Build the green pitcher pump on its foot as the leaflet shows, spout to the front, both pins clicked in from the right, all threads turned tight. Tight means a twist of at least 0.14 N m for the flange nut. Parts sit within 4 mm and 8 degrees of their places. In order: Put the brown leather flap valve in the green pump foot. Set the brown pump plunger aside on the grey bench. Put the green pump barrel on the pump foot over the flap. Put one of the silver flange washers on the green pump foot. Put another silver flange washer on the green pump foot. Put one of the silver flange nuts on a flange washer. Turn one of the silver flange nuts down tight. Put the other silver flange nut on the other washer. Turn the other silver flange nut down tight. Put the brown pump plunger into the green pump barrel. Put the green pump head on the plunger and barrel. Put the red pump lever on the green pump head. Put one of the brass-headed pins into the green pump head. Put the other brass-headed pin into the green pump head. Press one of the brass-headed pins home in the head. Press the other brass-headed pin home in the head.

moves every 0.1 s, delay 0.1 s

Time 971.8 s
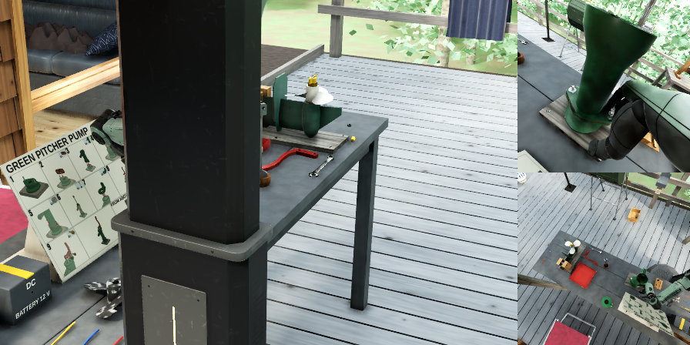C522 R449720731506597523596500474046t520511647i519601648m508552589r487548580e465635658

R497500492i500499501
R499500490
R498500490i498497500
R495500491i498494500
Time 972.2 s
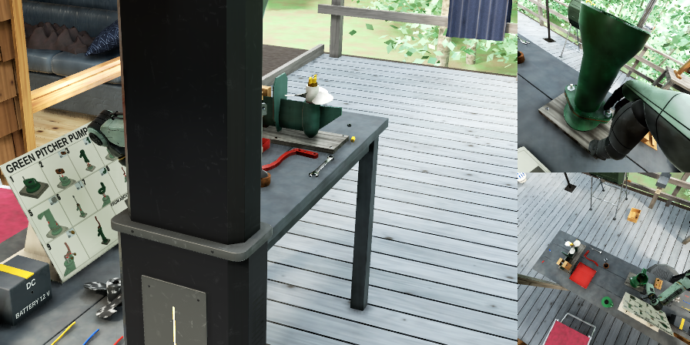C522 R448720728506597524597500474048t520511647i521606649m508552589r487548580e465636656

R492500494i498492500
R490500497t499500500i498490500
R488499501t498500500i500488500
R488499503i501487500
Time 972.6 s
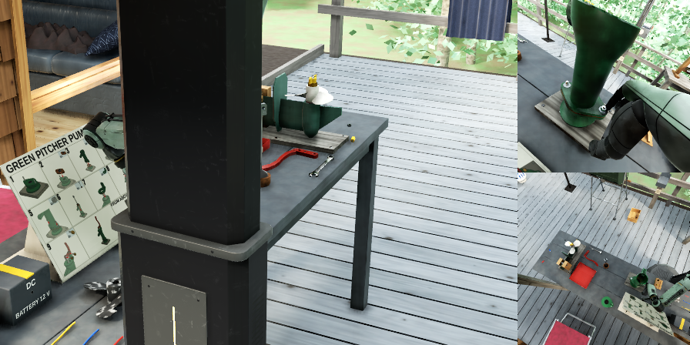C522 R446720726506597524596500474049t519511647i517607648m508552589r487548580e464636655

R490499497i502487500
R496499490
R512501488i501502500
R524500495i500506500
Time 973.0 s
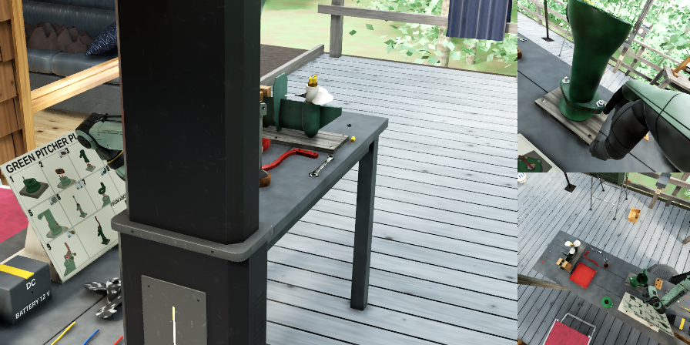C522 R443720723506597524596500474042t518511647i519593648m508552589r487548580e463636654

R523500509i500506500
R515500521t501500500i500504500
R501500522
R491500514t501500500
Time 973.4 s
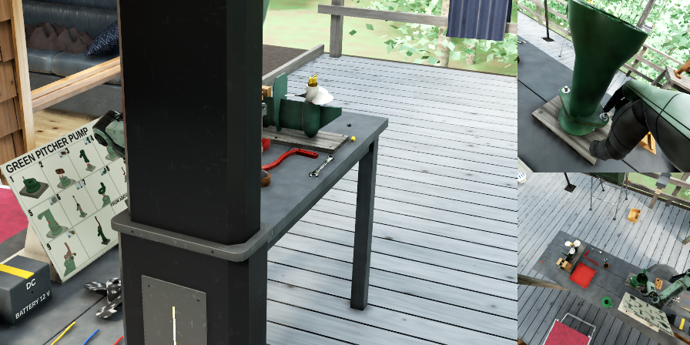C522 R451720728506597524597501474046t518511647i519600648m508552589r487548580e468638654

R489499504t501500500
R493499496
R497500493
R499500491i498497500
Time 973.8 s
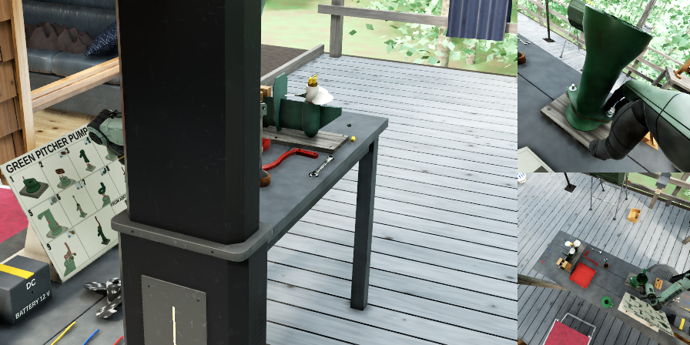C522 R448720730506597524597500474047t519511647i521603649m508552589r487548580e464635658

R497501490
R495500491i497495500
R492499493i498492500
R490500497t499500500i499489500
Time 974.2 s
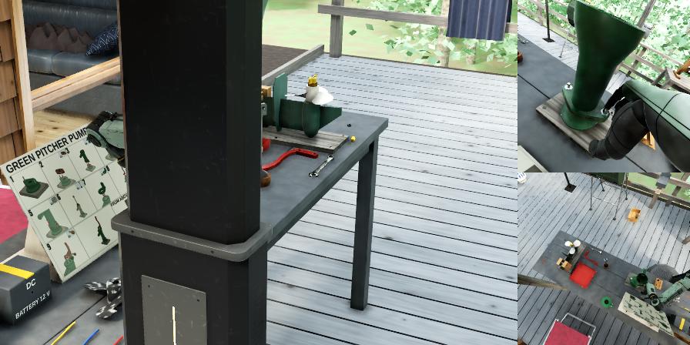C522 R447720726506597524597500474049t519511648i518608648m508552589r487548580e465636655

R489500501i501488500
R488499503t499500500i502487500
R490499497i502488500
R496499491i502490500
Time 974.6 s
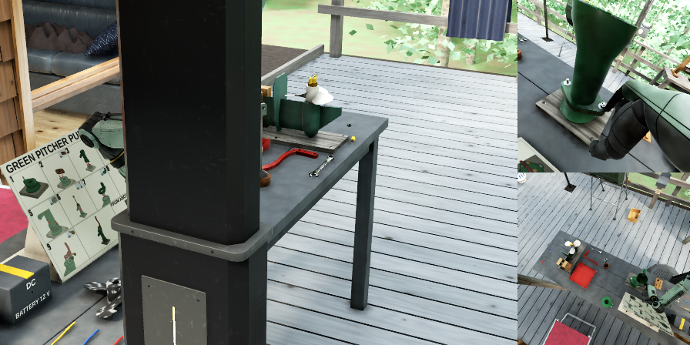C522 R443720726506597524596500473044t518511647i518598648m508552589r487548580e462635656

R511501488i501503500
R523500494i500506500
R524500508i500506500
R516500521t501500500i500503500
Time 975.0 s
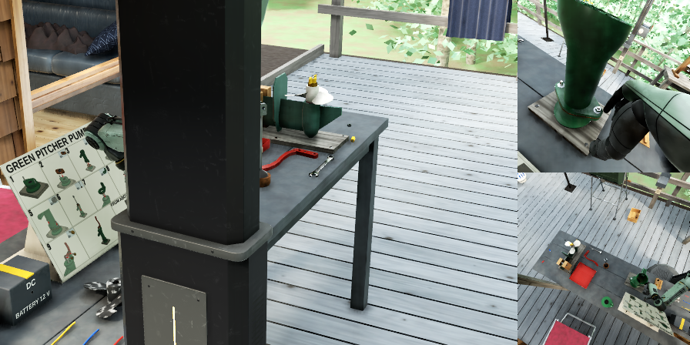C522 R449720723506597524597501474045t518511647i519598648m508552589r487548580e467639651

R501500522
R490500515t501500500i500501500
R489499505t501500500
R493499496
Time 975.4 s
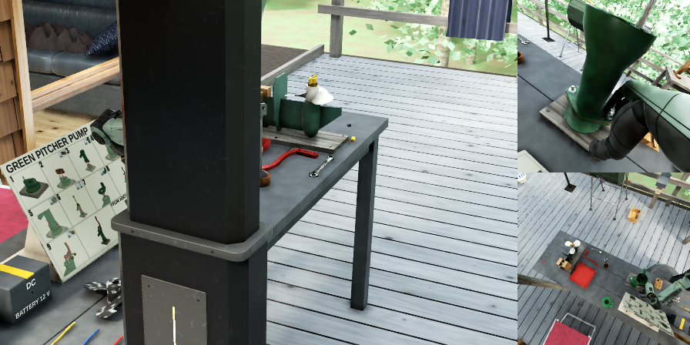C522 R449720731506597524596500474046t519511647i520601648m508552589r487548580e465635658

R497500492
R499500491
R498501490i497498500
R496501490
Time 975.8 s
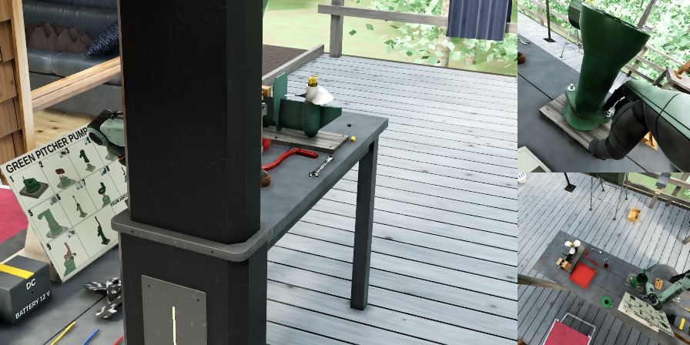C522 R448720729506597524597500475048t520511648i522604648m508552589r487548580e464636657

Ri497493500
Ri498490500
R497500500t499500500i499489500
Rt499500500i500489500
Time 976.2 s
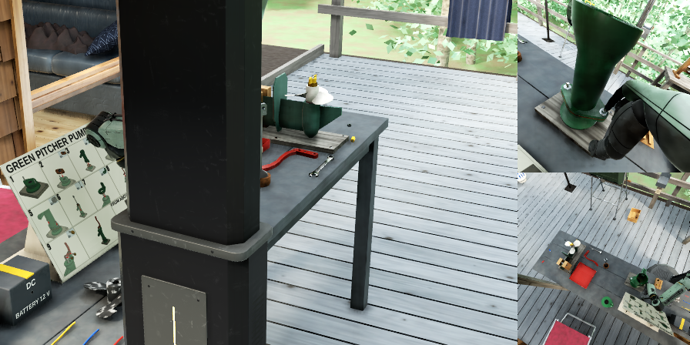C522 R447720726506597524597500474049t520511648i518606648m508552589r487548580e465636655

Rt500500499i501488500
R495499501t501500500i502487500
R492499500i502487500
R489500502i502486500
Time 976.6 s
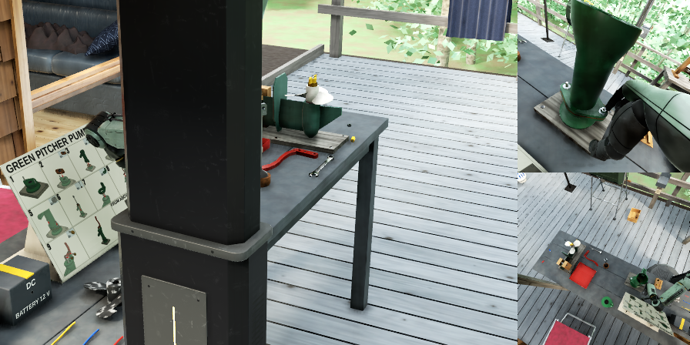C522 R447720726507597523596500473048t520511647i517605648m508552589r487548580e464636655

R488500505i503486500
R490500500
R495501489t498500500i501501500
R507500487i499508500
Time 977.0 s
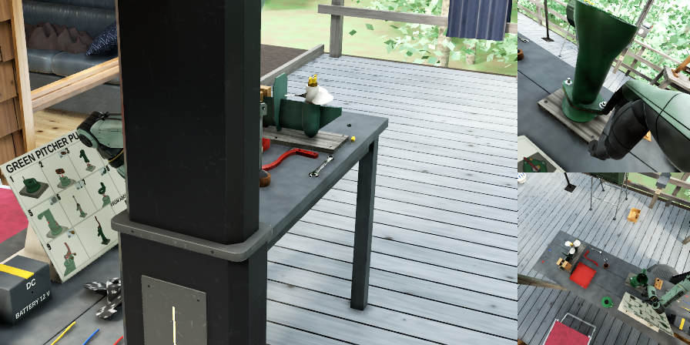C522 R442720725506597524596500474041t520511647i520591648m508552589r487548580e462635656

R521499491t499500500i499509500
R524500504t501500500
R518501519t501500500
R505500523
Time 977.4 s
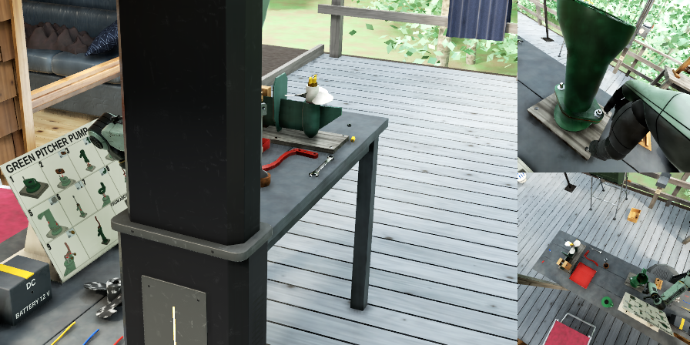C522 R450720724506597524597501474046t519511647i519600648m508552589r487548580e468639651

R493500517
R489499507
R492499498
R496499494
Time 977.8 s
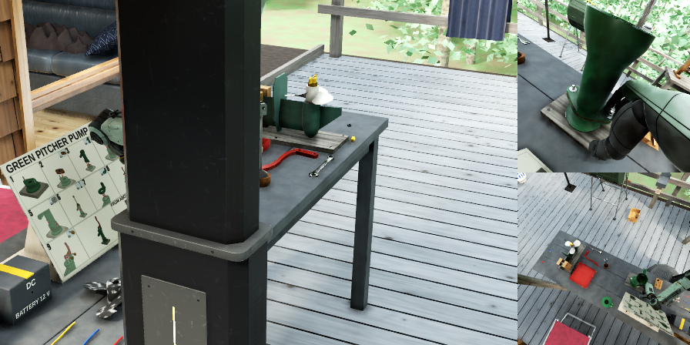C522 R448720731506597524597500474047t519511647i520601648m508552589r487548580e464635658

R499500492
R498501490i498498500
R496501490
R493501491i497496500
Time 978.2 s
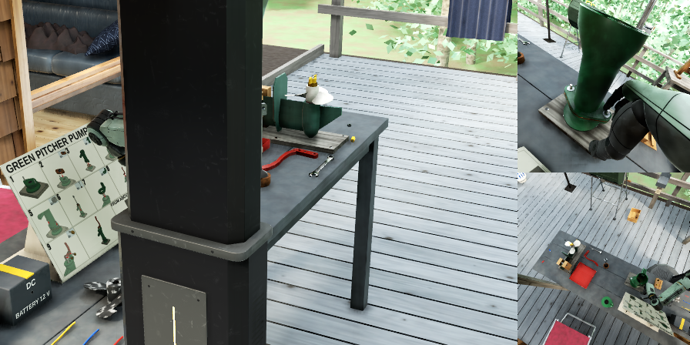C522 R448719728506597524597500474048t519511647i521605648m508552589r487548580e465636656

R491502494i497492500
R490502499i498490501
R489502503t499501500i500489501
R490502499i501490501
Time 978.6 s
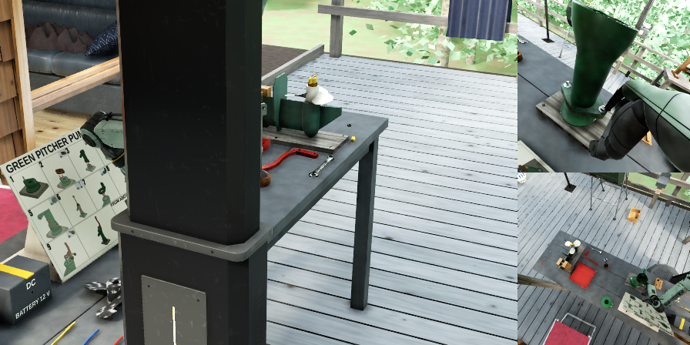C522 R445719726507597524596500474048t519511647i517604648m508552589r487548580e463635656

R494501491i501492500
R507500487i501501500
R521500491i501504500
R525500504i501505500
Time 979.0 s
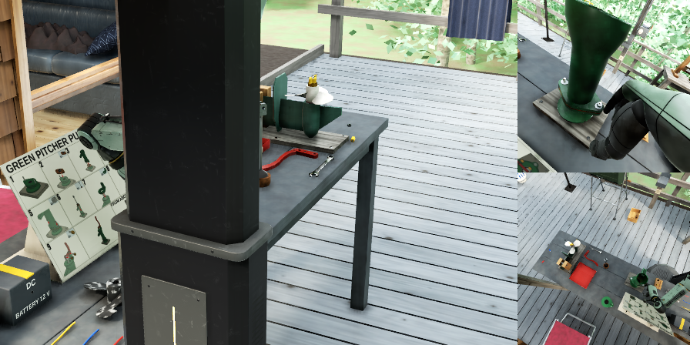C522 R445720723506597524597500474043t518512647i519597649m508552589r487548580e464637653

R519500519t501500500
R505500523
R492500517
R489500507
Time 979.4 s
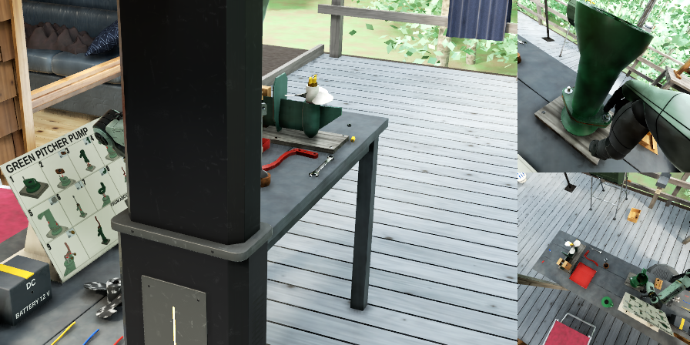C522 R451720730506597523597501474045t519512647i520601649m508552589r487548580e467637655

R492499498
R496499494
R499500492
R498501491i498498499
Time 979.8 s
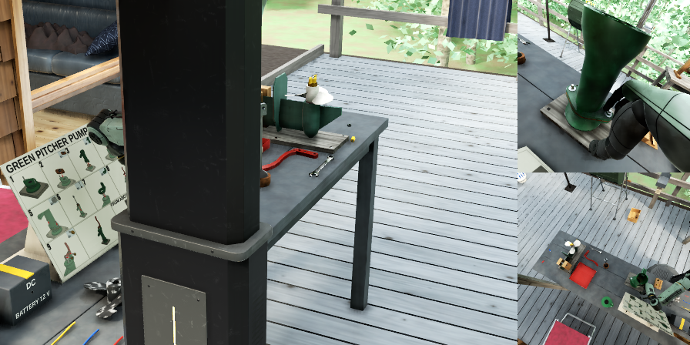C522 R448719730506597524597501474046t519512647i522602649m508552589r487548580e464635658

R496501490
R493501491i497495499
R491501495i497492500
R490501499i498490500
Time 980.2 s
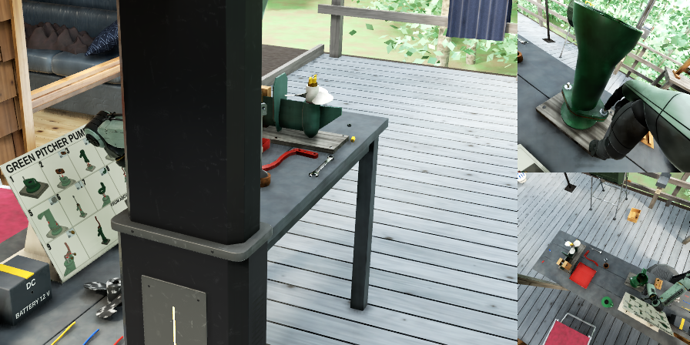C522 R446719726507597524597500474048t519512648i518607648m508552589r487548580e464636655

R489501503t499500500i499489500
R490502499t501500500i501490501
R493501491t501499500
R507501487i501501500
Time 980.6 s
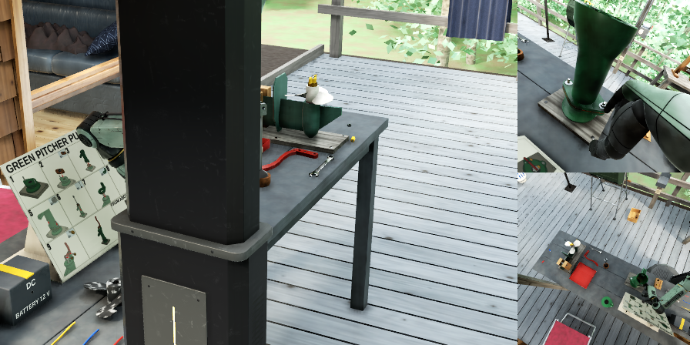C522 R442720725506597524596500474043t519512648i518596648m508552589r487548580e462634656

R522500491t499500500i501504500
R525500504t499500500i501505500
R518500519
R505500523
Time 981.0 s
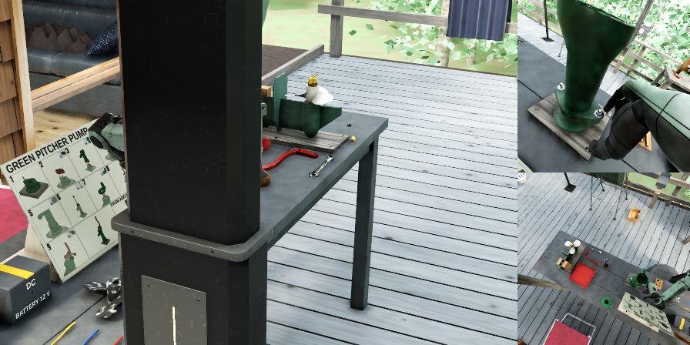C522 R451720726505597524597501474045t519511647i520600648m508552589r487548580e468638653

R493500517t501500500
R489499507
R491499498
R496500494
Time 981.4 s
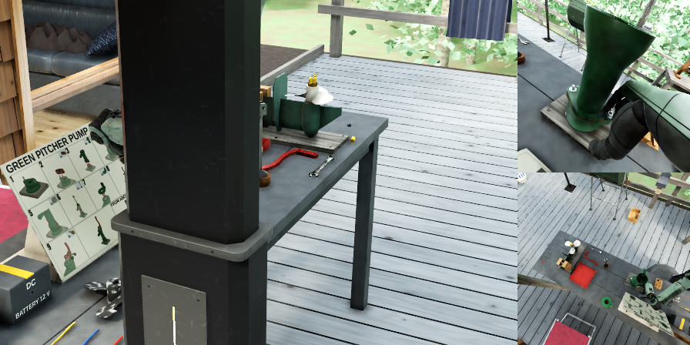C522 R448720731506597524597500474046t520511648i520601648m508552589r487548580e464635658

R499500492i499499500
R499501491
R497501490i497498500
R494502491t499500500
